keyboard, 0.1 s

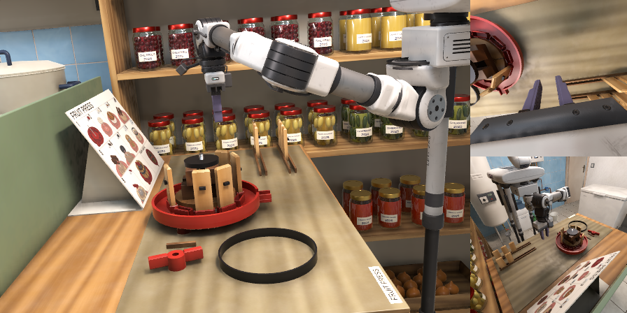R -65 233 1228, 1 100 -1, -10 1 99, 28. Base. Camera 432, -2 27 96, 100 8 0

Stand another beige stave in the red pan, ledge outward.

> d9 f2 w19 e8
